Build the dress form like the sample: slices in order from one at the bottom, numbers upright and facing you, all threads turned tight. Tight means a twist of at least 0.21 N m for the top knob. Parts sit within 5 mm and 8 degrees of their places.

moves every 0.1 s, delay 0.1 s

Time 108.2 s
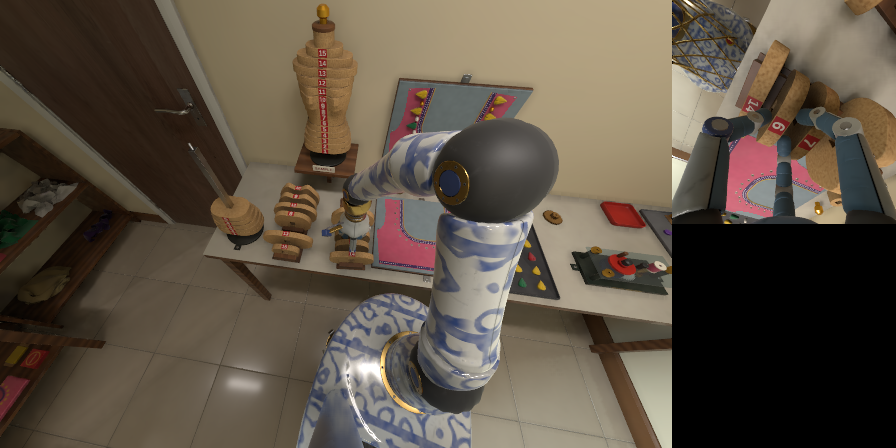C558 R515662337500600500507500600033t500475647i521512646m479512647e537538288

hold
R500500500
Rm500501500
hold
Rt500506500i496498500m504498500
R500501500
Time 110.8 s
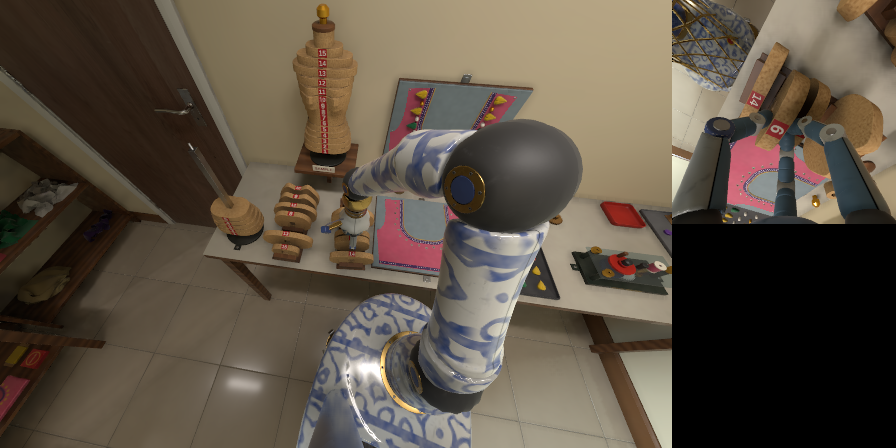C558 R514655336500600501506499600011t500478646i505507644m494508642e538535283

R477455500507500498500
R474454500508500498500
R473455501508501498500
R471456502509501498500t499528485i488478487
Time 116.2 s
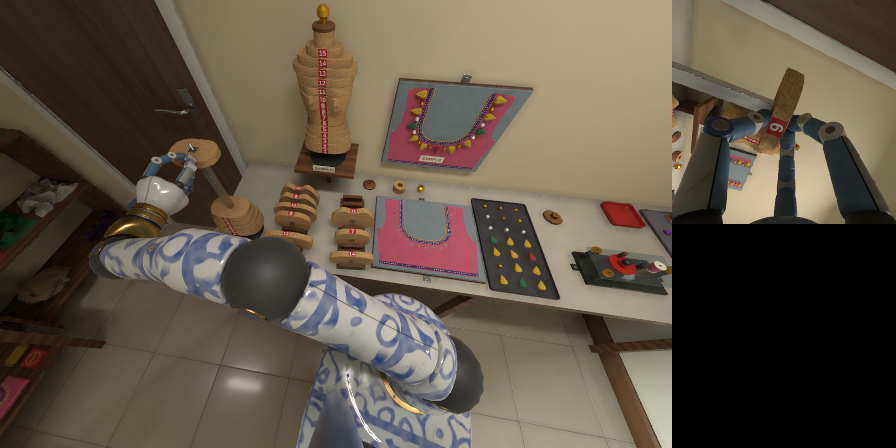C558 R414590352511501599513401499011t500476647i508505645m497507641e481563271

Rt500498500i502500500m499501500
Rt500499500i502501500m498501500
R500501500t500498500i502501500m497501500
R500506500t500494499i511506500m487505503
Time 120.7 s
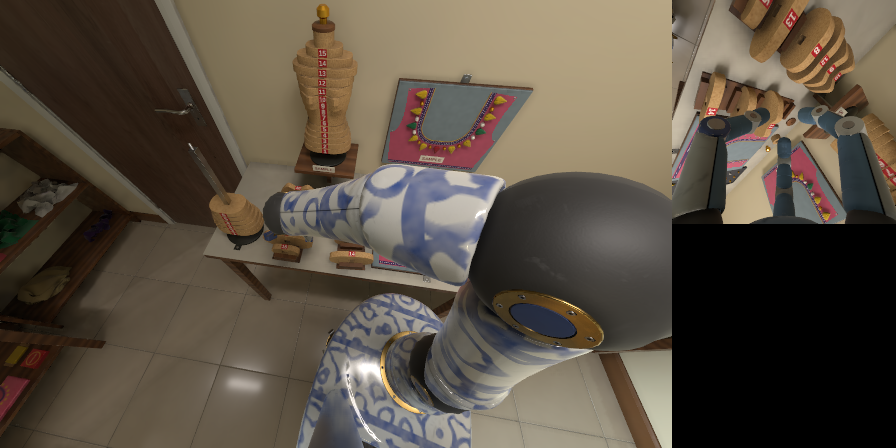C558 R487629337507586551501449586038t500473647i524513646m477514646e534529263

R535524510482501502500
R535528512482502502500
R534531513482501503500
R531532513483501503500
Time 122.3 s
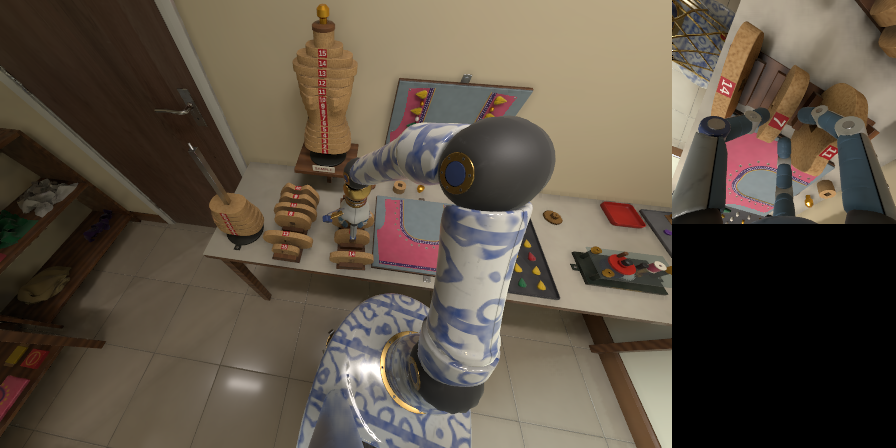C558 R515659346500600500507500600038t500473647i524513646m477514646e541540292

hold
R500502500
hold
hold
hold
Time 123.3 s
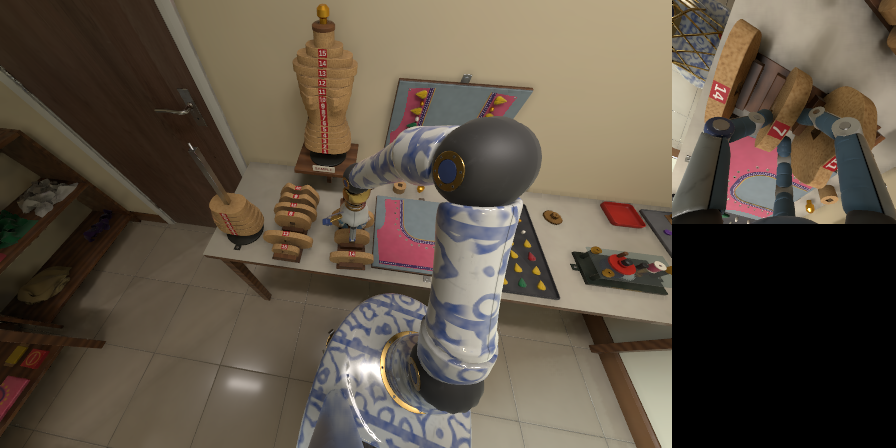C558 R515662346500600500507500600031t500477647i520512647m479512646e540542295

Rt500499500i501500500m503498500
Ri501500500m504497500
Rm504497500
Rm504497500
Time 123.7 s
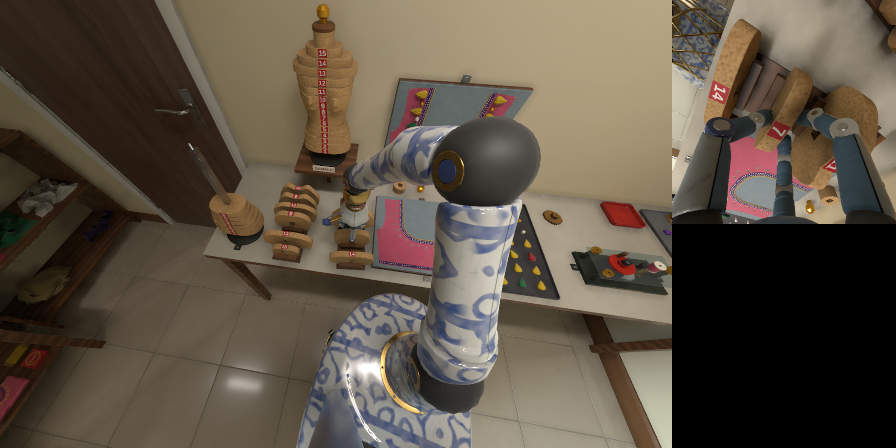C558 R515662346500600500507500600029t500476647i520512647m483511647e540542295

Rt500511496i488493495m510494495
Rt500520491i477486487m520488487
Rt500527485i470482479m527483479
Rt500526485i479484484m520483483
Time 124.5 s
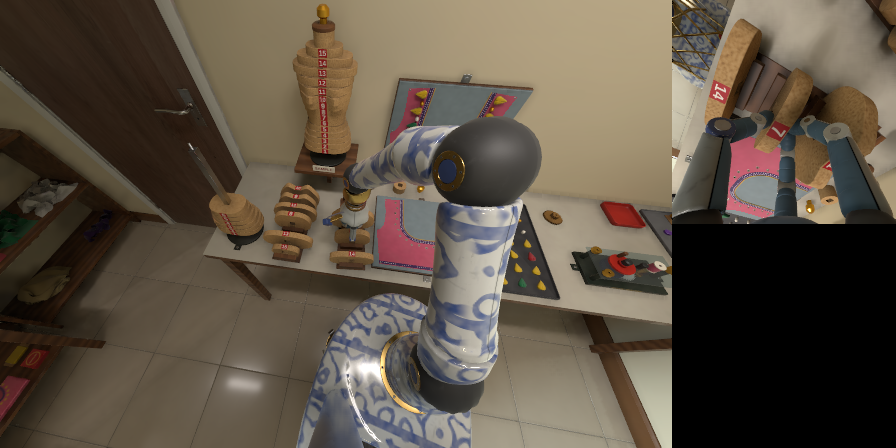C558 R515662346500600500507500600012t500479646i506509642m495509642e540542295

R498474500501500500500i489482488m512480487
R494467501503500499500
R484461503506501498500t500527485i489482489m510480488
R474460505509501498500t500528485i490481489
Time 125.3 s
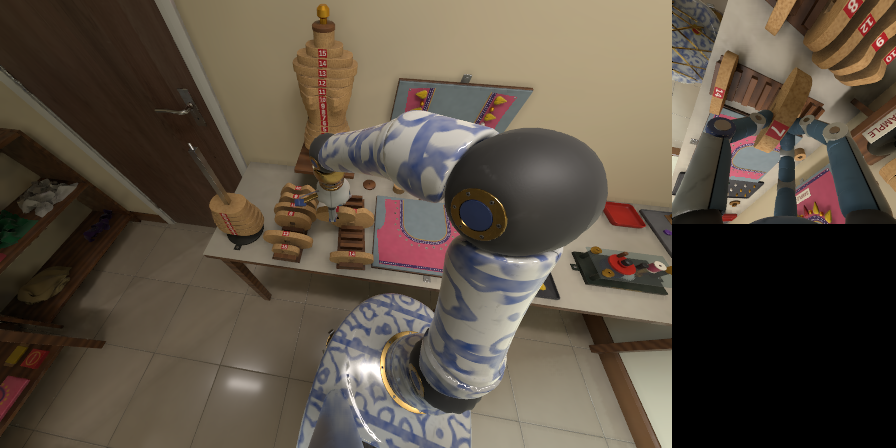C558 R498633350506597522508477597012t500478646i506508642m495508642e536533278

R460467509516500497500
R460467509516501498500i494481491m507478489
R461467508516501498500
R462467507517500498500t500529483i495481491m505478489
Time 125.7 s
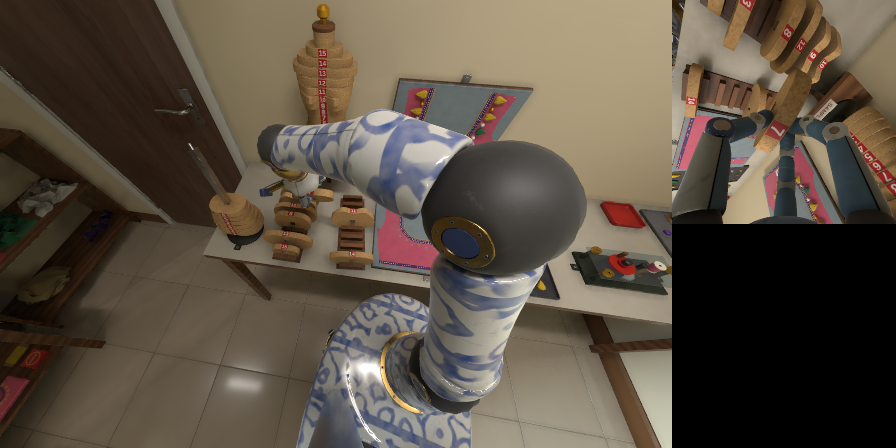C558 R481618355510589544508455589012t500478646i507508642m495508642e530533274

R462466505517500498500
R461466504517501498500i496480492m505478490
R461467504518500499500
R462467503519500499500
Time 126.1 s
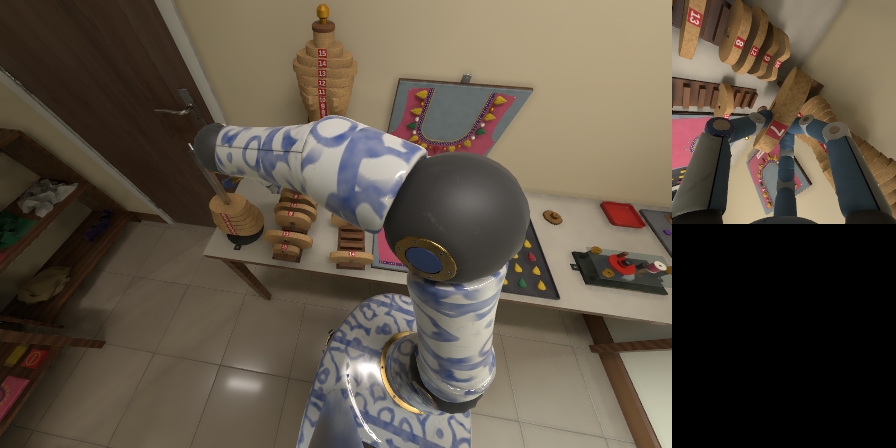C558 R464602358513575565507434575012t500477647i507507642m495507642e522535273

R462468501519500498500
R462470499519500498500t500530483i497480492m504479491
R462473498519500499500
R463475497518500499500
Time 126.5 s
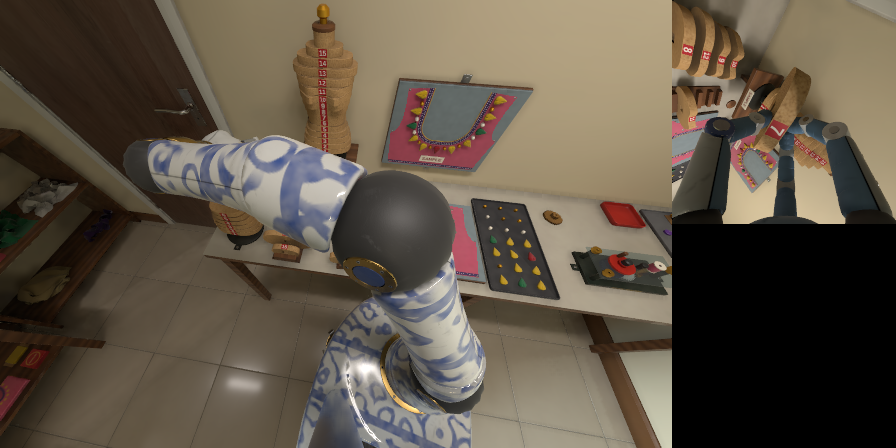C558 R445586358515551585506414551012t500477647i507507643m494507642e509540272

R463478496518500498500
R462482494519499498500
R462488492519499498500
R462493491519499497500t500531482
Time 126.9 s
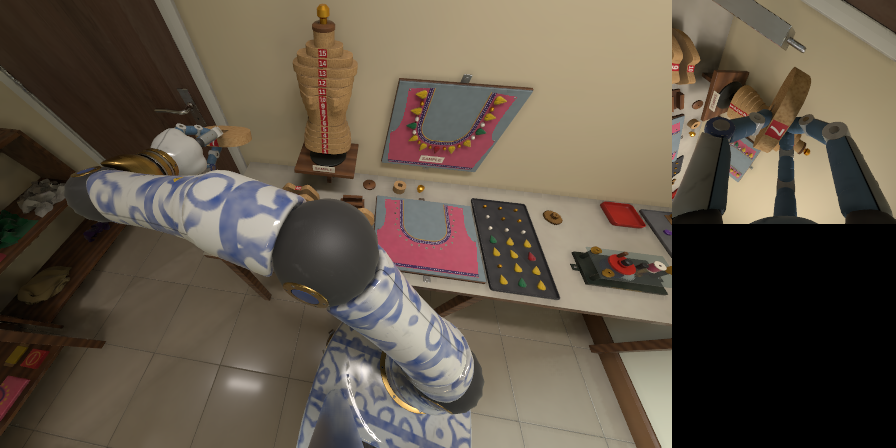C558 R431578356516529594504404529012t500477647i507507643m494507642e499546271

R463500490518499497500
R466505489516499498500
R474508490512500498500
R484507494508500498500
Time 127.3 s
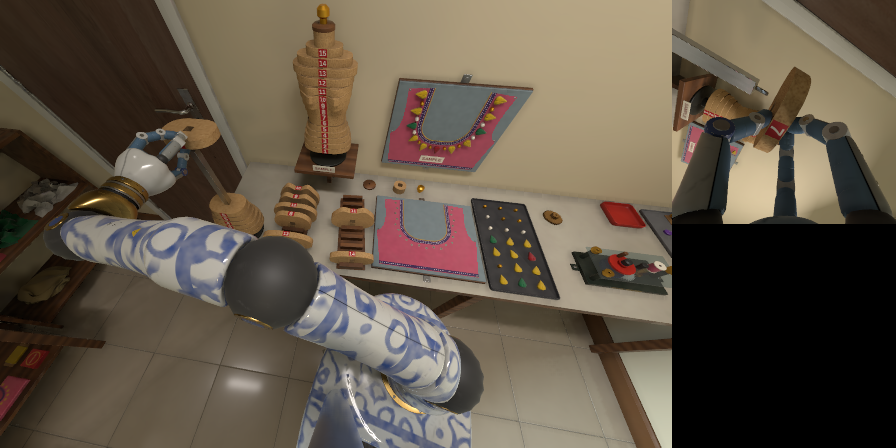C558 R415577352516505599501400505012t500477647i507507643m494507642e484559269

R492504497505499499500
hold
hold
R501500501
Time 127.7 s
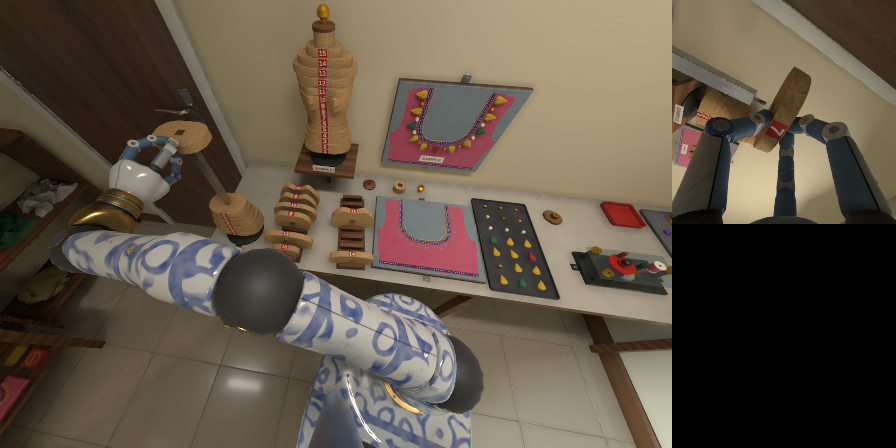C558 R412578351516499599500400499012t500477647i507507643m494507642e480564268

Rt500531481i498480493
hold
hold
R501507501499499501500
R502514502
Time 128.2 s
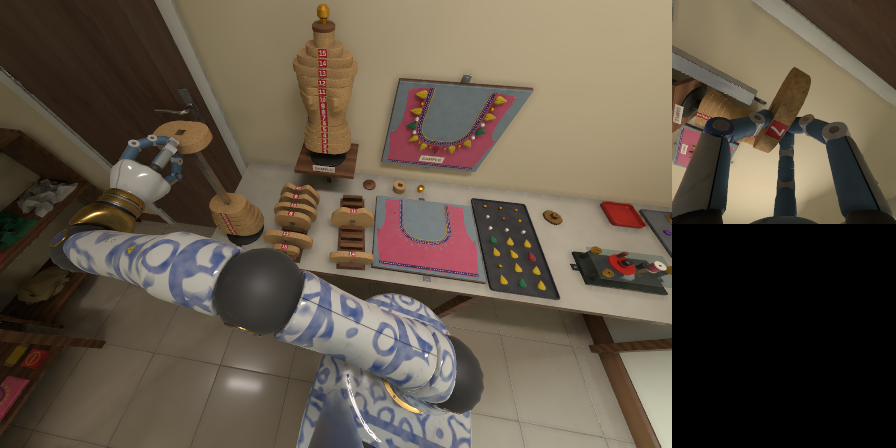C558 R412579351515499599500400499012t500477646i507507643m494507642e480564268

R502515502499499501500
R501514501
R501514500
R500514500e499504504
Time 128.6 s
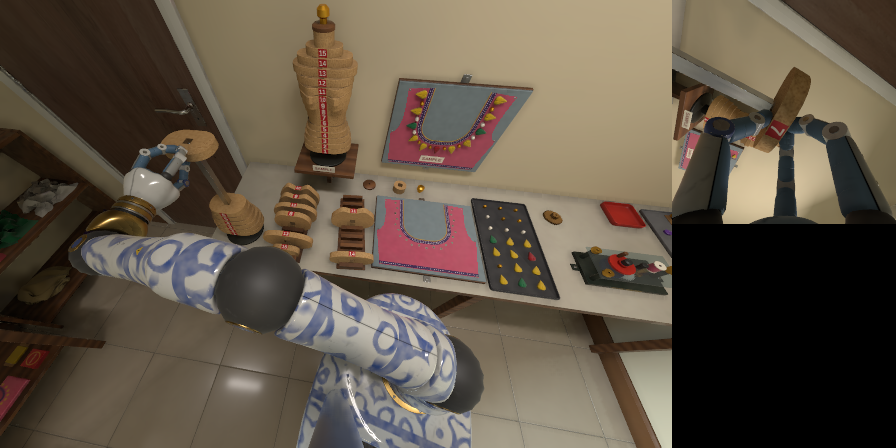C558 R413586352514501599501400500012t500478646i507507643m494507642e480565268

R500513500e499504504
R501510501
R501505500
R500502500
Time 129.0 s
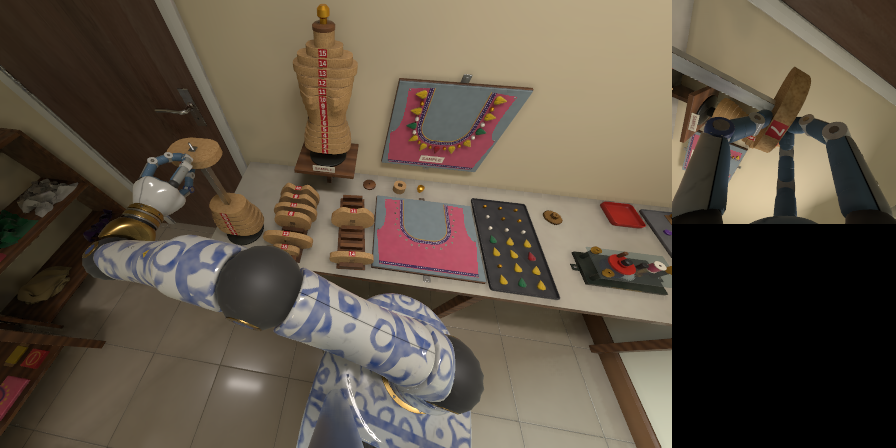C558 R413591351514501599501400501012t500477646i507507643m495507642e479566269

hold
hold
Rm503479492
hold
hold
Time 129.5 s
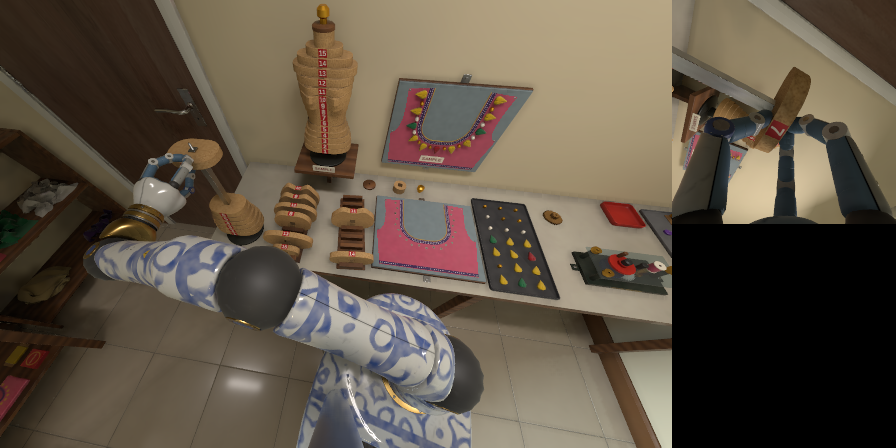C558 R413591351514501599501400501012t500477646i507507643m494507643e479566269

R501500500t500517492i498491497m503490496
R501501500t500500499i499500500m501500500
Rt500499500i501500500m499500500
Rt500499500i502501500m498501500
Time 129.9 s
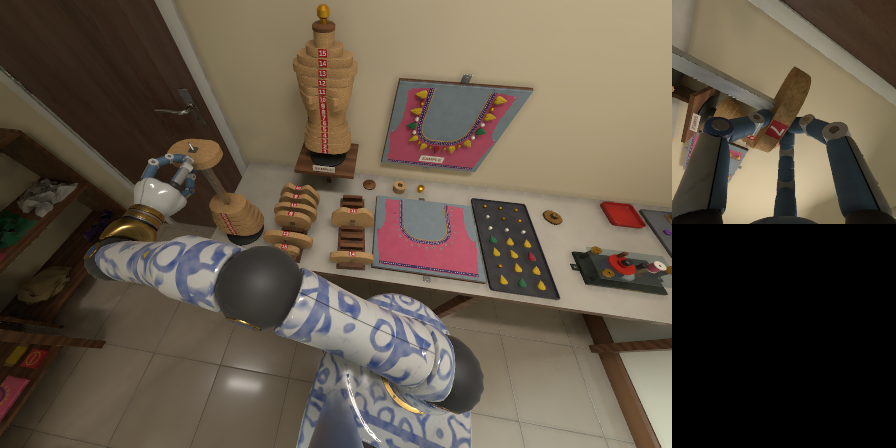C558 R413591351514501599501400501014t500476646i507508643m494508643e479566269

Rt500499500i502501500m498501500
R500501500t500498500i503501500m497501500
R500505500t500496500i510504502m488504502
R500511500t500496500i511504503m487504503
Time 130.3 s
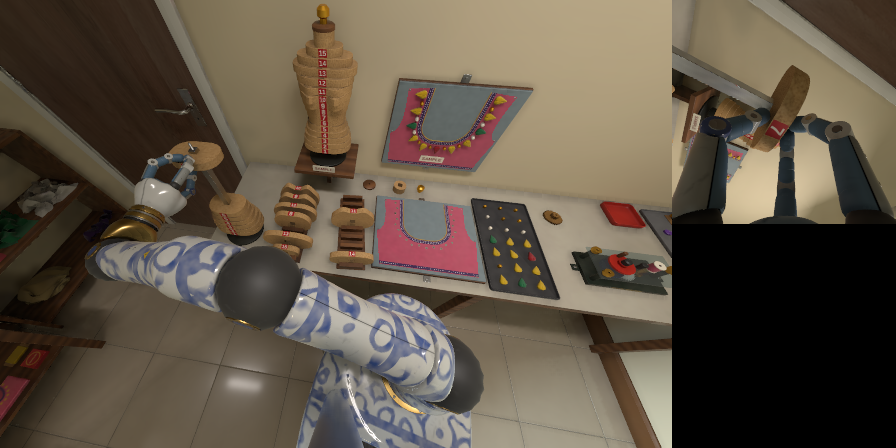C558 R413592351514501599501400501019t500473647i510509643m492509643e479566269

R500519500t500498500i510503503
R500527500i506502502m493502502
R500536500
R501544500
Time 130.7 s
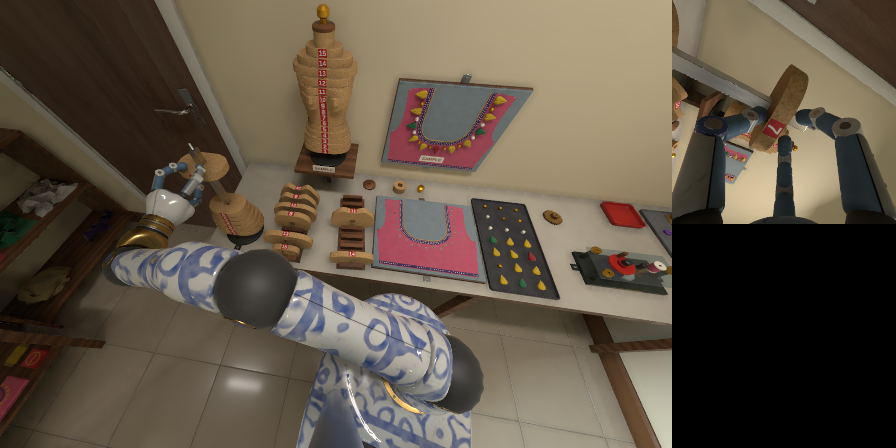C558 R413602351514501599501400500036t500470647i521513646m479513646e477569270

R501546500500500499500i502500500
R500545500
R500540500i501500500
R501534499
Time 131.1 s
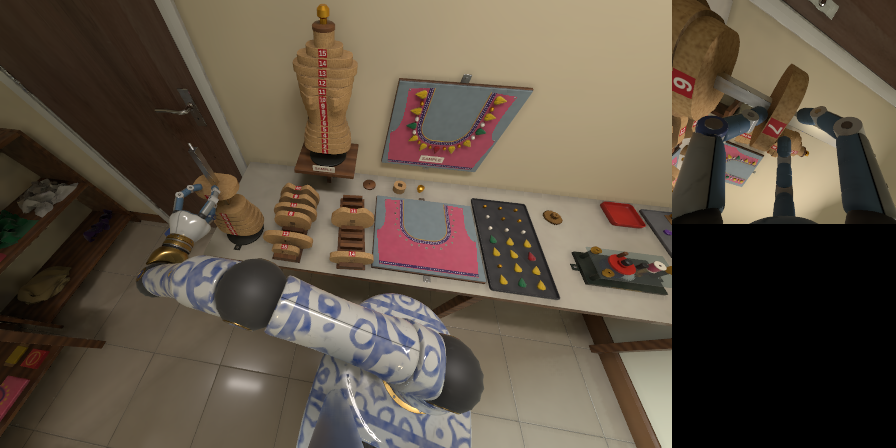C558 R413622352514500599500400500038t500470647i522513646m478513646e472579271

R501525499
R500516500
R500507500
R501502500
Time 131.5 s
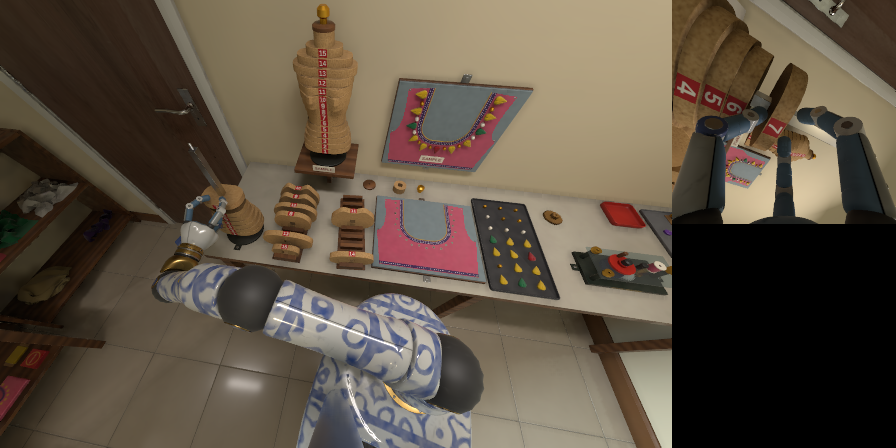C558 R413631351514500599500400500038t500470647i523513647m478513646e470586271

hold
hold
hold
R499500493
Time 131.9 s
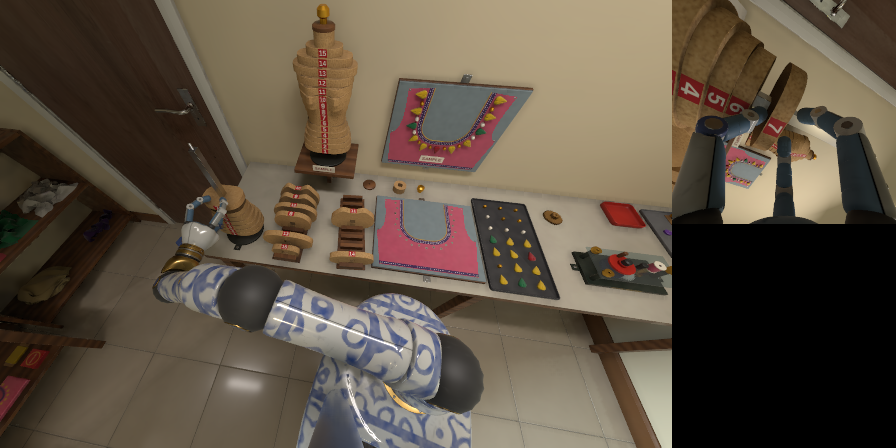C558 R413631351514500599500400500038t500470647i523513647m478513646e470586271

R498501485
R497502481
R499502481
R507496486498499500500
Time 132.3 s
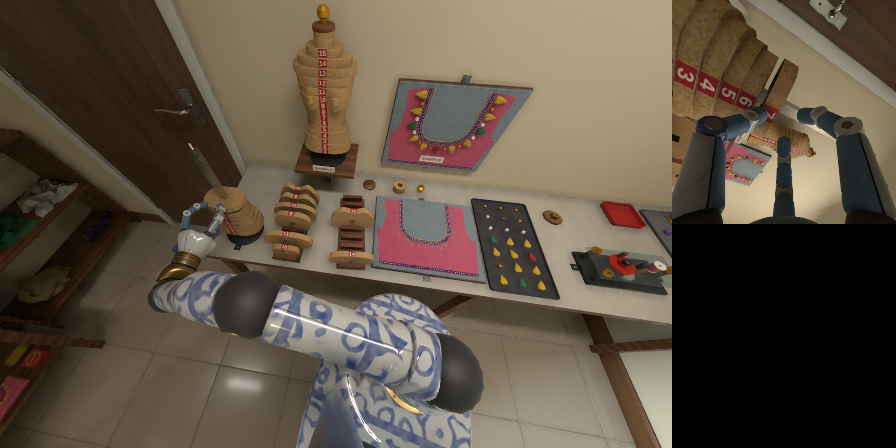C558 R412632345514501599500400500038t500470647i523513647m478513646e469586269

R518488491494498499500t500502500
R531480493490497499500t500503500e527447505
R541475492486497500500t500503500
R547472492484497500500t500502500
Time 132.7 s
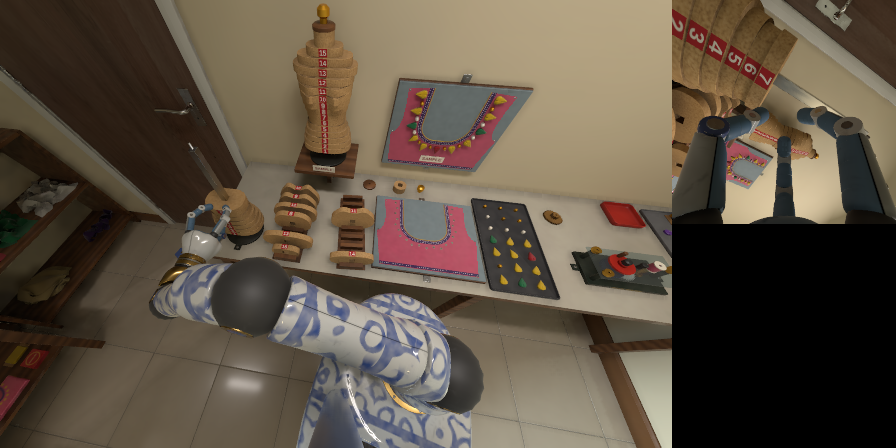C558 R421626341509511599499401511037t500472647i523513647m478513646e475572268

R549471492482497500500
R548474493481497500500
R546476494480498501500
R543480496480499501500
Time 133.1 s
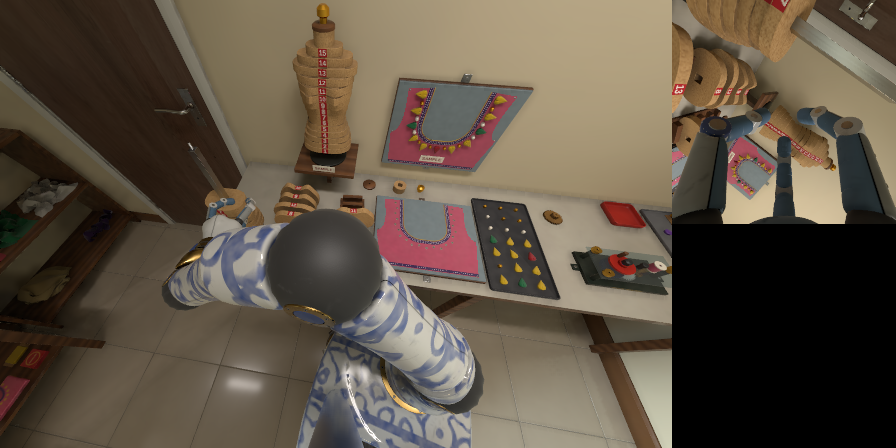C558 R442616337503536593498407536036t500474647i522513647m478513646e499545268

R539484497480499501500
R534489499480500502500
R529493501480501502500
R525499504480501502500
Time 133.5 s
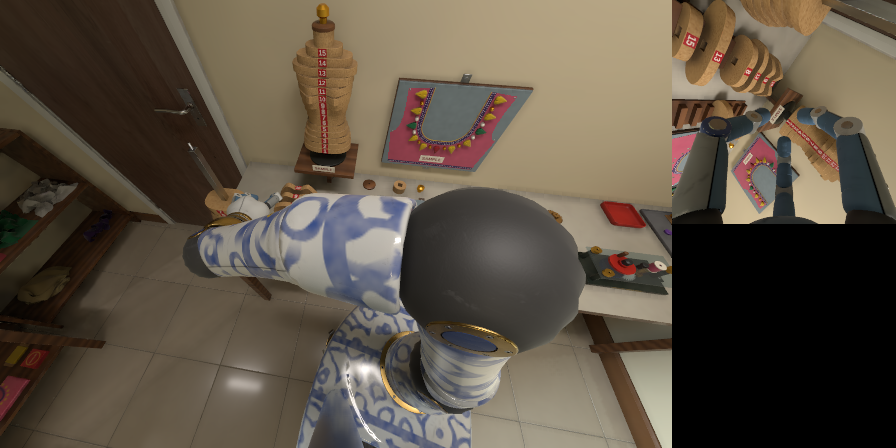C558 R458611335501561579499421561036t500474647i522513647m478513646e522532262

R521503507481501502500
R517508510481502502500
R512514513481502502500
R508520517481502502500
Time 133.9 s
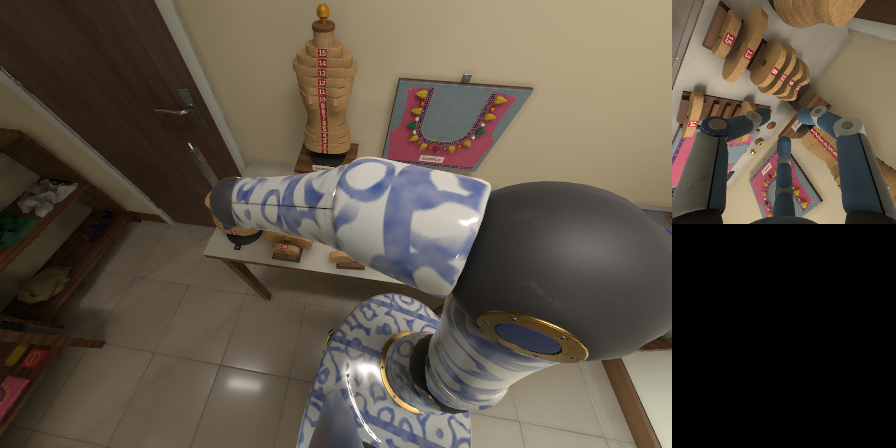C558 R467614338500581558503442581036t500474647i522513647m478513646e530530262

R505524520481503502500
R501530523481503501500
R497536526481503501500
R493541529482504501500
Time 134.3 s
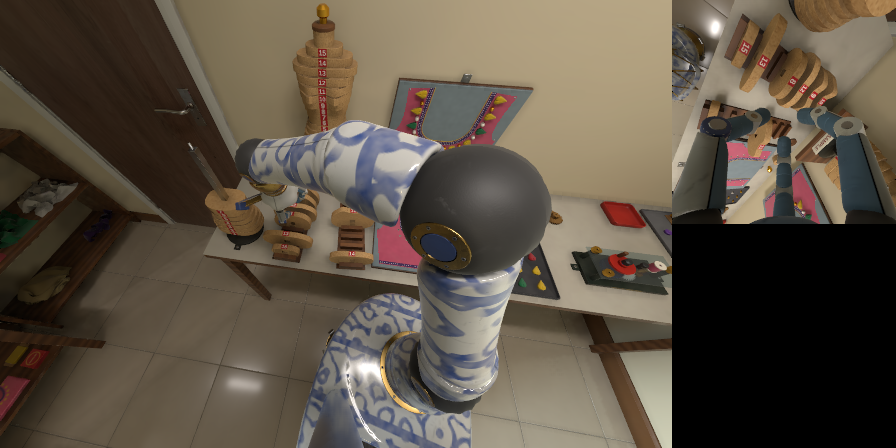C558 R468626346500595532507468595036t500474647i522513647m478513646e526534275

R492544530483504501500
R490544528485503501500
R490542524487503501500
R492532517491503500500
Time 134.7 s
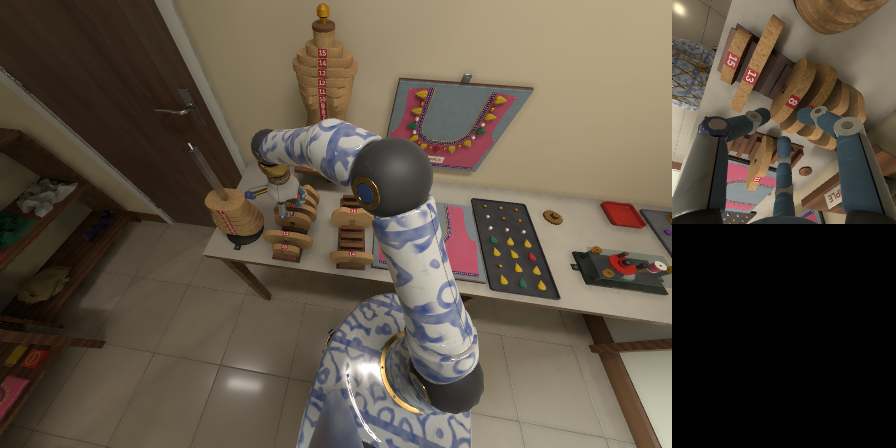C558 R464645358500600507513493599036t500474647i522513647m478513646e518550297

R494521511495502500500
R497510505
hold
hold
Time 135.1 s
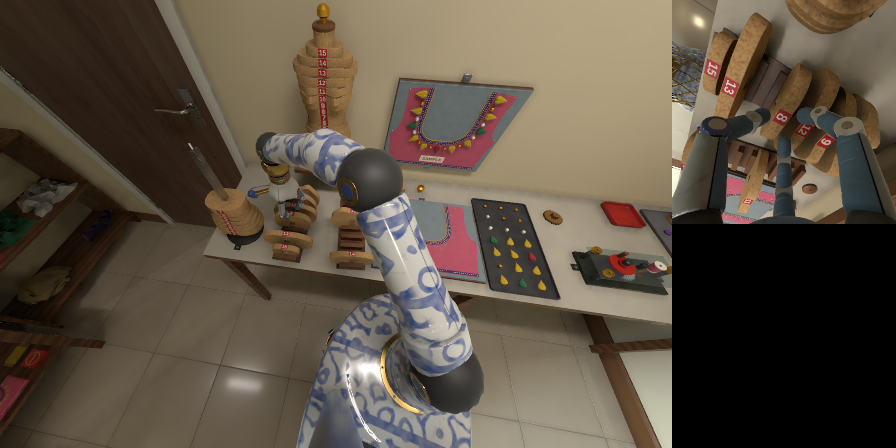C558 R462653362500600499515501599036t500474647i522513647m478513646e514561307

hold
hold
R500500500
R500503500
R500505501
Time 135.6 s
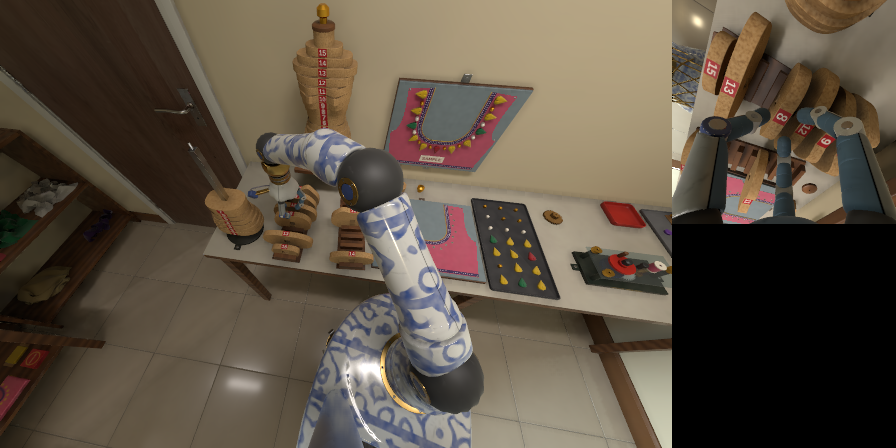C558 R462653362500600500515500599036t500474647i522513647m478513646e514561307

R500505501
R500505501
R500505500
R500504500
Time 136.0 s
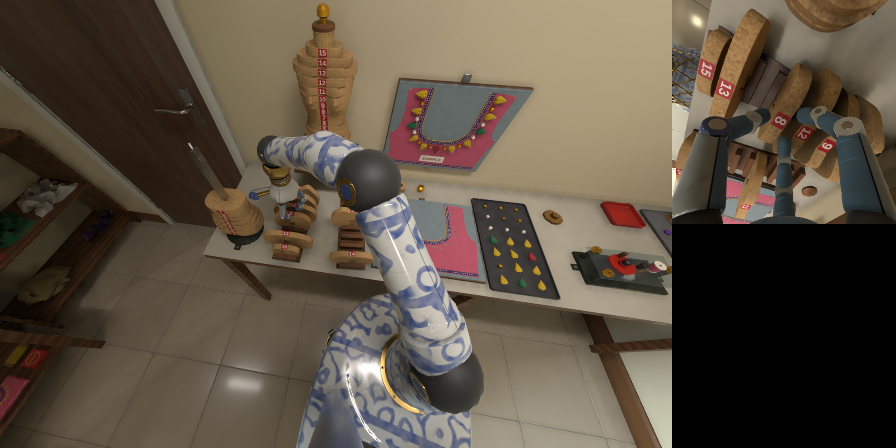C558 R462656363500600500515500599036t500474647i522513647m478513646e513562307

R501504499
R501505499
R500505500
R499505500
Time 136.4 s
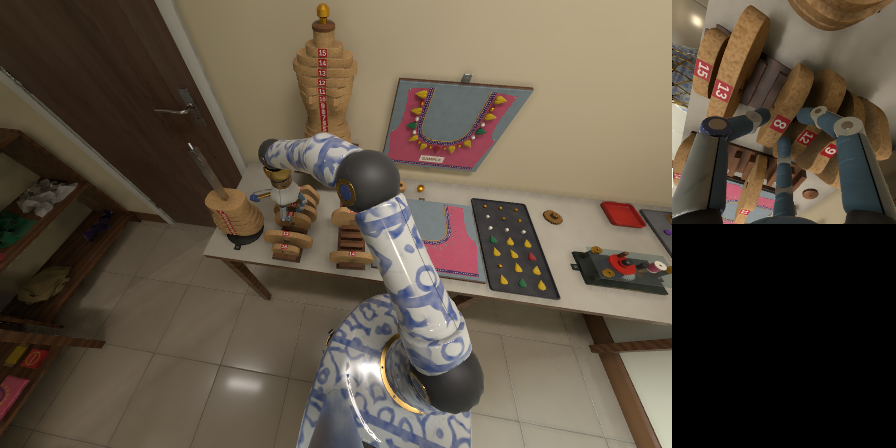C558 R462658362500600500515500599036t500474647i522513647m478513646e513563308

R500505499
R500504499
hold
hold
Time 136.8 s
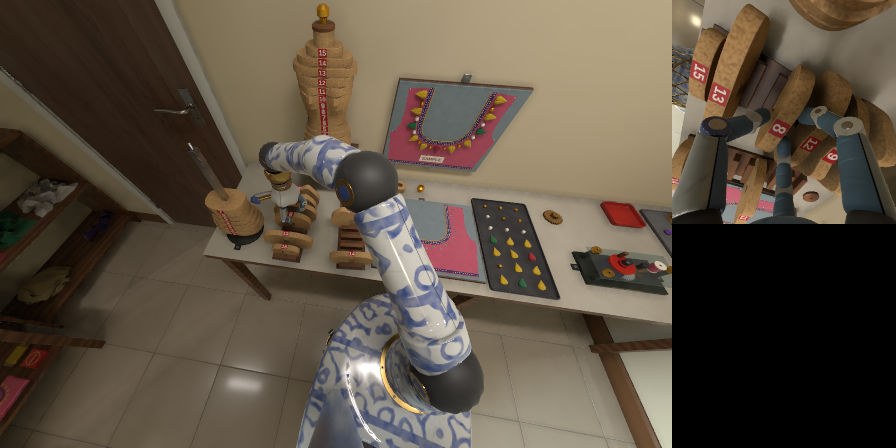C558 R462660362500600500516500599036t500474647i522513647m478513646e512564308

hold
R501501500t500506500i496498500m504498500
hold
R500501500i496498500m504498500
R500501500t500501500i496497500m499500500
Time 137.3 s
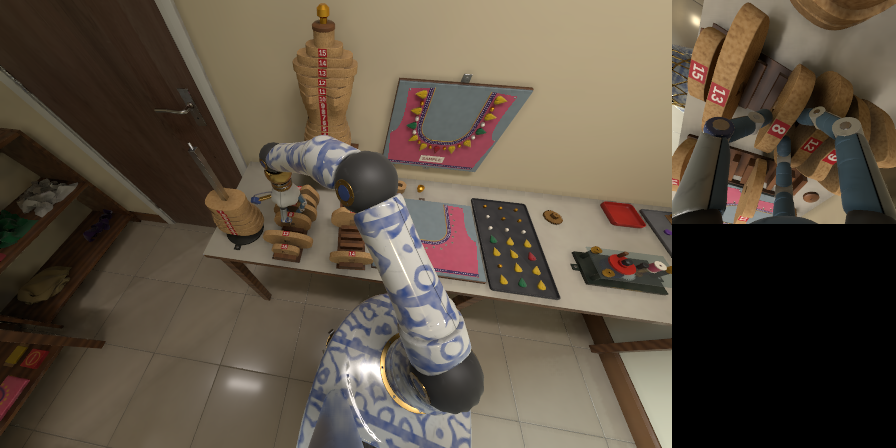C558 R462660362500600500515500599030t500477647i520512647m480512647e513564308

R500501500i496497500m499500500
Ri495497500
Rt500500499i495496499
Ri495496499
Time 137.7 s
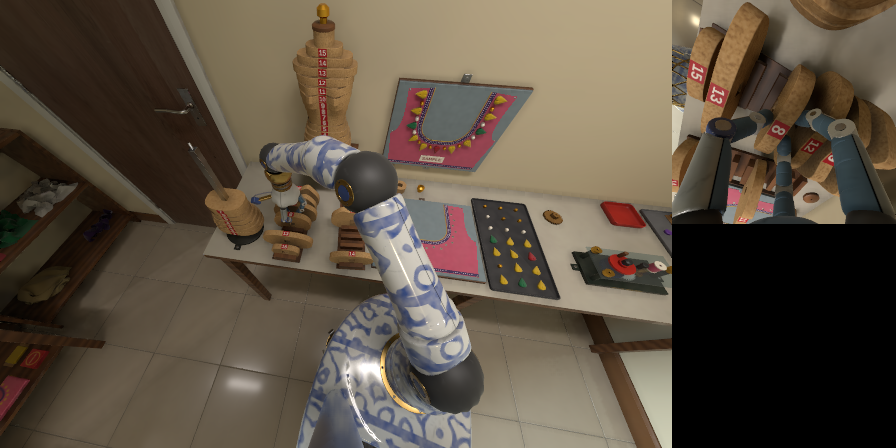C558 R462660362500600500515500599028t500477647i517511647m480512647e512564308

Ri495495499
Ri495496500
Rt500501500i495496500
Ri494495499
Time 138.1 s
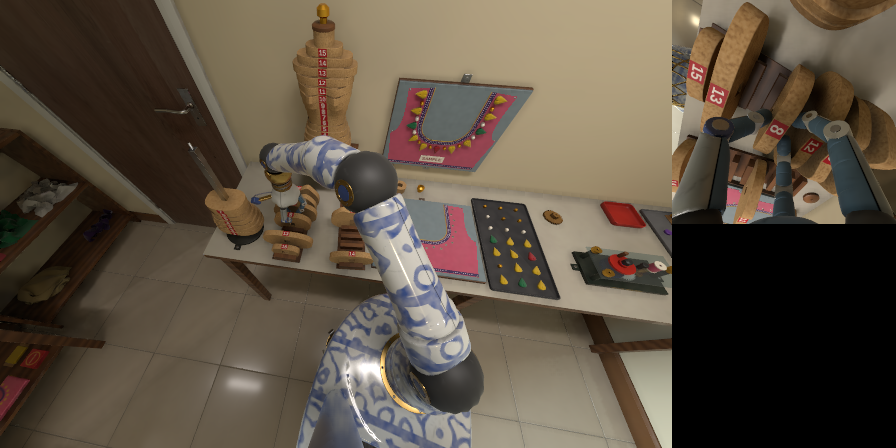C558 R462660362500600500516500599026t500476647i513509648m480511647e512564308

Ri494494499
Ri493494498
Ri493494498
Rt500512496i487490491m512493495
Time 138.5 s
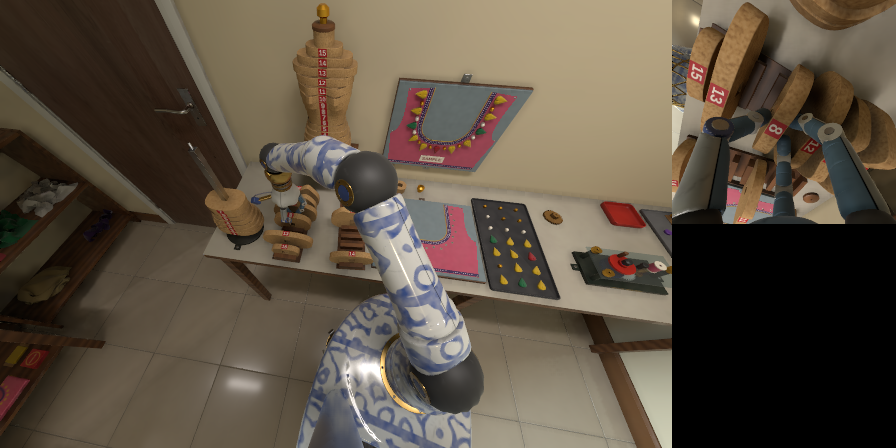C558 R462660362500600500516500599024t500475647i509508649m480511647e512564308

R500499500t500521490i477484481m523487487
Rt500528485i471480472m530483479
Rt500527485i477480477m521487485
Rt500527485m521486484
